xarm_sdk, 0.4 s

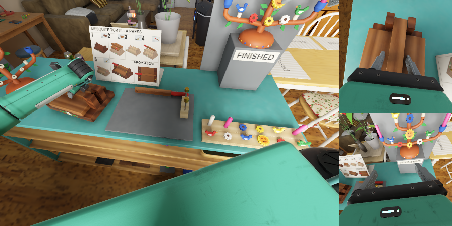R 413 -464 476, 83 -21 -51, -28 -96 -5, 110. L 747 296 83, 38 54 -75, 82 -58 -1, 60. Base. Camera 126 -23 559, 58 -18 -80, -29 -96 0
right.set_servo_cartesian([412.8, -463.6, 476.1, -174.3, -59.0, -21.1])
right.set_gripper_position(850)
left.set_servo_cartesian([747.4, 296.2, 83.4, -179.4, -41.1, 54.4])
left.set_gripper_position(463)
base.move(0.0, 0.0, 0.0)

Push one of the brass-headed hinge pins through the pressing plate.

right.set_servo_cartesian([412.5, -463.8, 476.3, -174.3, -59.0, -21.0])
left.set_servo_cartesian([740.2, 281.7, 156.1, -180.6, -38.4, 55.8])
left.set_gripper_position(354)
base.move(0.0, -0.1, 0.0)
